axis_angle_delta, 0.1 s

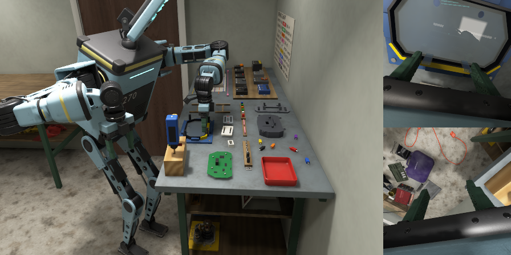R 352 -376 144, 1 0 -100, 17 99 0, 70. L 417 113 39, 0 -1 -100, -39 92 -1, 91. Base. Camera 1018 -985 650, -47 76 -44, 86 51 -4

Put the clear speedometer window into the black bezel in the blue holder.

right position: 0.0 0.0 0.0
left position: 0.0 0.0 0.0; gripper: 9.2
base: 0.0 0.0 0.0
